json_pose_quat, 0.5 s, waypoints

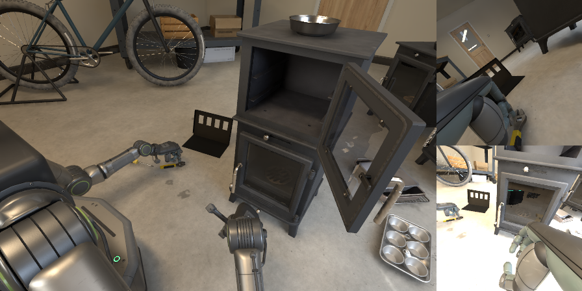R 459 -351 264, 0 43 -90, 100 0 0, 11, tips 21 35 128, 21 76 130, 8 52 89, -12 48 78, -26 46 71. L 788 201 39, 36 -10 -93, -90 24 -38, 0, tips 25 -52 96, 21 -56 148, 7 -52 89, -12 -48 78, -27 -46 71. Camera 55 -580 921, 66 46 -59, 59 -81 3
{"right": {"position": [0.459, -0.351, 0.264], "rotation": [0.153, -0.690, -0.691, -0.156], "gripper": 0.011, "thumb": [0.021, 0.035, 0.128], "index": [0.021, 0.076, 0.130], "middle": [0.008, 0.052, 0.089], "ring": [-0.012, 0.048, 0.078], "little": [-0.026, 0.046, 0.071]}, "left": {"position": [0.788, 0.201, 0.039], "rotation": [0.118, -0.598, 0.778, -0.152], "gripper": 0.000, "thumb": [0.025, -0.052, 0.096], "index": [0.021, -0.056, 0.148], "middle": [0.007, -0.052, 0.089], "ring": [-0.012, -0.048, 0.078], "little": [-0.027, -0.046, 0.071]}}

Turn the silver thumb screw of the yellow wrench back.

{"right": {"little": [-0.026, 0.046, 0.070]}, "left": {"position": [0.789, 0.200, 0.031], "rotation": [0.113, -0.596, 0.780, -0.153], "index": [0.021, -0.057, 0.148]}}
